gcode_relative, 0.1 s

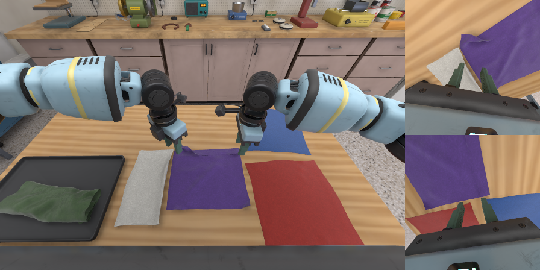R 482 -126 946, 1 4 -100, 100 0 1, 39. L 477 94 951, 0 -4 -100, -66 -75 3, 38. Base. Head 0 49. Camera 169 0 1357, 66 0 -75, 0 -100 0

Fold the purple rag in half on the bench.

T1 G91 G1 X-3.9 Y0.4 Z-1.9 A-0.5 B0.4 C0.0 S39.4
T2 G91 G1 X-2.4 Y-0.4 Z-2.5 A-0.3 B-0.2 C-3.9 S38.0
